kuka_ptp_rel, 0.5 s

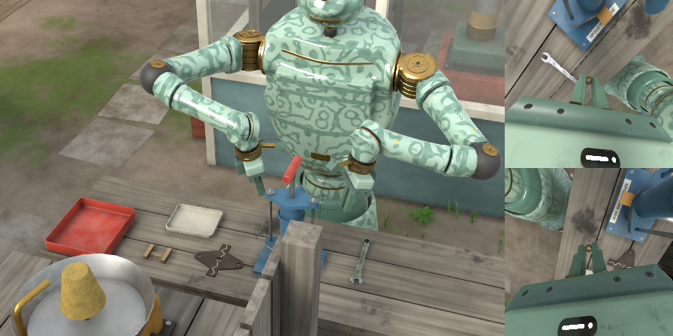R joints 110 37 -102 116 -105 84 -69, 432 -97 152, -11 18 -98, 86 50 0, 12. L joints 79 46 -68 130 113 -113 57, 425 139 151, 10 -18 -98, -86 -51 1, 12. Torso joints 222. Base. Camera 1803 385 1316, -75 -28 -60, -33 94 -2

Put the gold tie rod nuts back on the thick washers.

R: PTP_REL {A1 11.58, A2 -2.09, A3 4.96, A4 -6.32, A5 9.83, A6 11.16, A7 -7.82}
R: GRIP(0.0)
L: PTP_REL {A1 18.56, A2 -3.07, A3 0.64, A4 -6.44, A5 20.94, A6 -6.72, A7 5.04}
L: GRIP(0.3)
SET_torso({t1 1.0})
